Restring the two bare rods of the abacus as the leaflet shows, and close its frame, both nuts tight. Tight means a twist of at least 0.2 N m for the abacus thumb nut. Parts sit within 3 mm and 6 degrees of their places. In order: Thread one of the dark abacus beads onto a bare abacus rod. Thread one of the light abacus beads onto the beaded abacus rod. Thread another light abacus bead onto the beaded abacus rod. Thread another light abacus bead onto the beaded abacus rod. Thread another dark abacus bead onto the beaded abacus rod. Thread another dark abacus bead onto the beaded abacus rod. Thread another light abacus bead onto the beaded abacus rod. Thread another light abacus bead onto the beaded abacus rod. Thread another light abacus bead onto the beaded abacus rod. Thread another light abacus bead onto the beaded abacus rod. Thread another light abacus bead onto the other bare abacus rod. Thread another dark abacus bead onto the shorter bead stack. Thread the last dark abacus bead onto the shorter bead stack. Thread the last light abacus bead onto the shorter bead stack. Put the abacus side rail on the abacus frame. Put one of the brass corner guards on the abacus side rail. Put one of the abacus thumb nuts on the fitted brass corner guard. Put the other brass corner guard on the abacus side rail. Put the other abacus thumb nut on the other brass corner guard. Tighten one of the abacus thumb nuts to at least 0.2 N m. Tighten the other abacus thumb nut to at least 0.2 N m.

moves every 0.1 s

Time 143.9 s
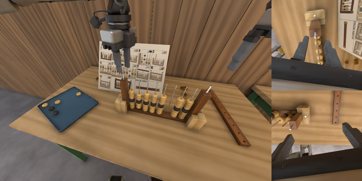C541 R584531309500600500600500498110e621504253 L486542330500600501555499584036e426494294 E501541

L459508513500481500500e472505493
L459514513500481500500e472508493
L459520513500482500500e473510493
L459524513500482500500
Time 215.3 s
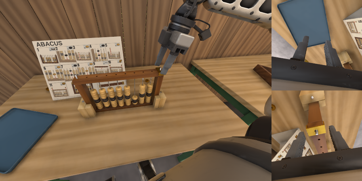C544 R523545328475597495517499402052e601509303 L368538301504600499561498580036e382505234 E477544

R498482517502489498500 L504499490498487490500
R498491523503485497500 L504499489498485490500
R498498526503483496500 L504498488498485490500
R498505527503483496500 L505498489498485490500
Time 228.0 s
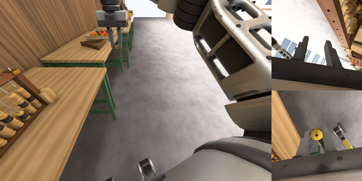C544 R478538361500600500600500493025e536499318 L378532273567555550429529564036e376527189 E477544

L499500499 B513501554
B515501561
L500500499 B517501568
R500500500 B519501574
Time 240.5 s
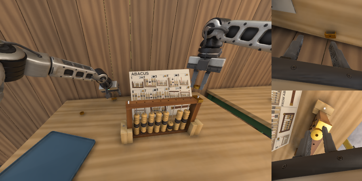C527 R568544341500600500572500430025e584506273 L464581393515581557401515505059e416509307 E517527

L493512515505482506500e522502511
L493512516505482506500e523506512
L493511515505483506500e521510512
L493511514504483506500e520514512
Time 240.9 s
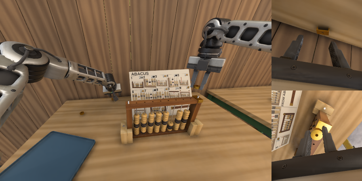C527 R568544341500600500572500430025e584506273 L460586399493577563402507480059e425511312 E517527

L493511514504483506500e521518512
L493511514504484506500e522520512
L493511513504485506500e522522511
L495513509503488505500e516523508
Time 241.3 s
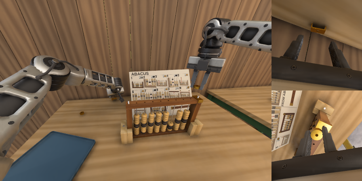C527 R568544341500600500572500430025e584506273 L458591405471572563409501458059e435519317 E517527

L497515505502492503500e509521505
L498510502
L500504501501499500500
L500500500
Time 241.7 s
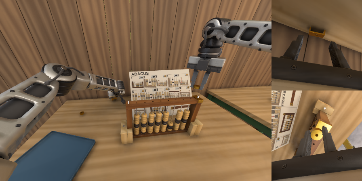C527 R568543341500600500572500430025e584506273 L457594406467571562412500453059e437525318 E517527

hold
L499501501500500500494
L498506506e501511502
L496512511e502520503
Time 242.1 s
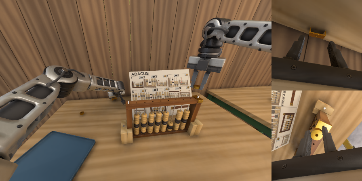C527 R568544341500600500572500430025e584506273 L457596408467571562412500453053e437527319 E517527

L494514512e502521502
L495512511500501500500e502520502
L496510509e503517502
L496509508e504513502
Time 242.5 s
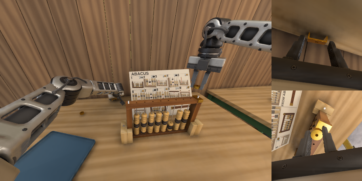C527 R568543341500600500572500430025e584506273 L454601412467571562411500454053e439536320 E517527

L498505505e504508501
hold
hold
L500500500500500500460
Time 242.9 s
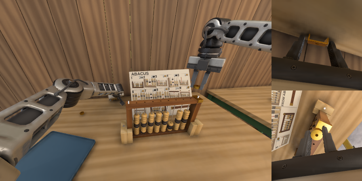C527 R568543341500600500572500430025e584506273 L454602413467571562411500454052e440538320 E517527

L499500500500500500460
L500500500500500500460
hold
L500498499
L501485497500502500500
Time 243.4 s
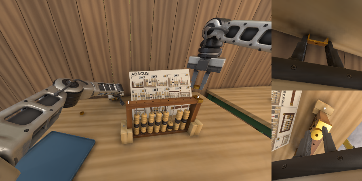C527 R568544341500600500572500430025e584506273 L454602413467571562411500454040e439537320 E517527

L503472494500504500500
L508469486500510500500
L512474478500516500500
L514478473500518500500
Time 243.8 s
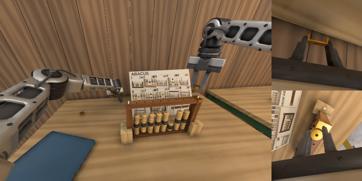C527 R568544341500600500572500430025e584506273 L457590407476570567406500467040e428527317 E517527

L515480472499519500500e463491486
L515480473499520500500e465495485
L514480473500519500500e469493484
L515479472500519500500e473492484
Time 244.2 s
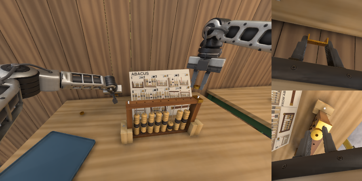C527 R568544341500600500572500430025e584506273 L463582395496571571400499494040e414523310 E517527

L515480472500520500500e476492484
L515480472500520500500
L515481471499519500500
L515480471499519500500
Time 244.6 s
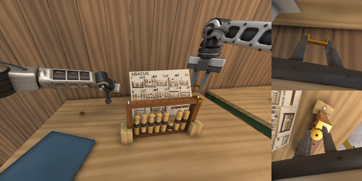C527 R568544341500600500572500430025e584506273 L470573383516571569403499523040e404520303 E517527

L515480471500519499500
L515480471500519499500
L515480470500519500500
L514480470500519500500
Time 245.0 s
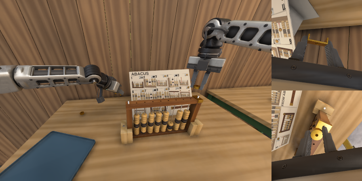C527 R568544341500600500572500430025e584506273 L476564370535570562413499550040e396520297 E517527

L514480470499519500500
L514480470499519500500
L514480470500519500500e493497491
L514480469500520500500e494497492
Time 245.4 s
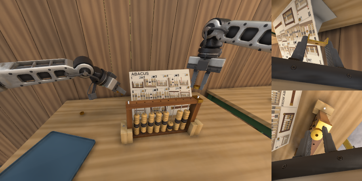C527 R568544341500600500572500430025e584506273 L482556357551571549430500572040e392520293 E517527

L514480469500520500500e496498494
L513481469500519500500
L513482470500519500500
L513487469500519500500
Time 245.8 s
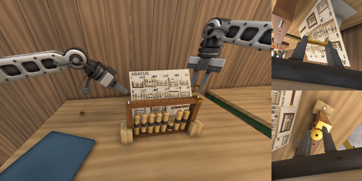C527 R568543341500600500572500430025e584506273 L488547343563571533454499589040e391519291 E517527

L513494469499519500500
L512498469499519500500
L511501471500518500500
L508509478500513500500
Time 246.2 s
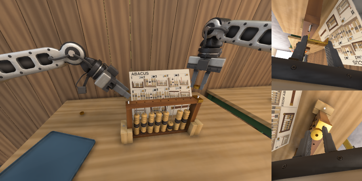C527 R568543341500600500572500430025e584506273 L493545330569571514480499598040e391520291 E517527

L505515487500508500500
L502511494
L501504499
hold
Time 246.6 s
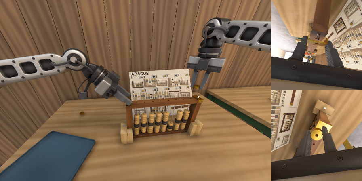C527 R568543341500600500572500430025e584506273 L494550327570571510487499599040e391521292 E517527

L500500500
hold
L499502500
L500504501499500500500
L500505501
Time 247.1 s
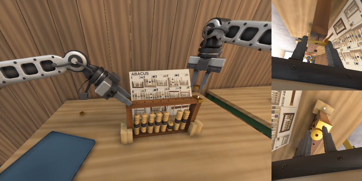C527 R568543341500600500572500430025e584506273 L494551327570571509487500599040e391522292 E517527

L500505501
L500505500
L500505500
L500506500
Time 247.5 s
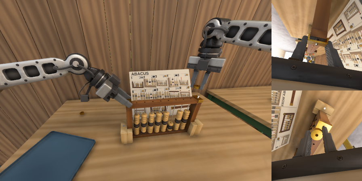C527 R568543341500600500572500430025e584506273 L494553327570571509487500599040e391522292 E517527

L500506500
L499505500
L499505500
hold
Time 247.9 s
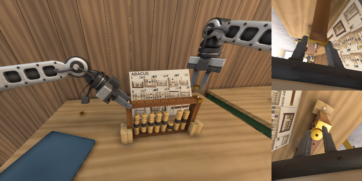C527 R568543341500600500572500430025e584506273 L494554327570570510487500599040e390523292 E517527

hold
L500500500500500500500
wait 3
L500502500499500501514
hold
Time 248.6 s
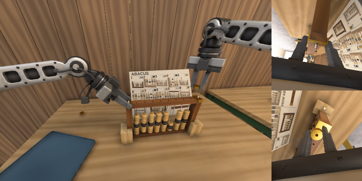C527 R568543341500600500572500430025e584506273 L494554327570571509487500599042e391523292 E517527

L500491500
L500477502499500499476
L498474510497499496500
L497481519494498491500
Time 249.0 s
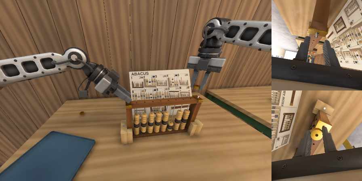C527 R568543341500600500572500430025e583506273 L494547329572569508486503599030e391522292 E517527

L495492527492497488500
L495501530491496486500
L495512531491496486500
L494522532491496486500
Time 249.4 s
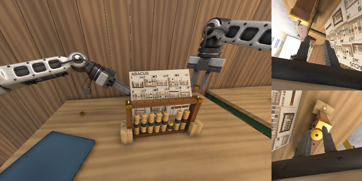C527 R568543341500600500572500430025e584506273 L492547341583555504484518597030e391527293 E517527

L493529532491495486500
L494532532491495486500
L494534532491496486500
L494535532491496486500e512521513
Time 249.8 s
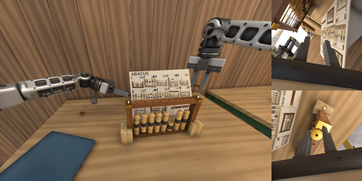C527 R568543341500600500572500430025e584506273 L489561355593537503483535592030e393536297 E517527

L494533531492496486500e514520513
L494531528493496487500e516524513
L495527521494497491500e514521510
L497521512496498495500
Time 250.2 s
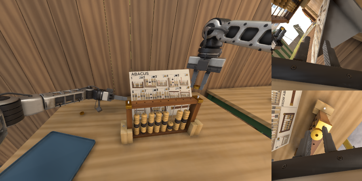C527 R568544341500600500572500430025e584506273 L486574367598520504486548586030e400545302 E517527

L500511505
L500504502500499499500
hold
hold
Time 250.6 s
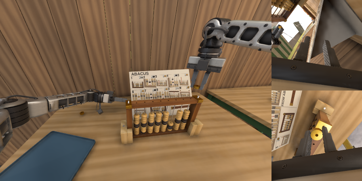C527 R568544341500600500572500430025e584506273 L486577368598518505486550586030e401547303 E517527

hold
hold
L509501500
L518501501
L523502501
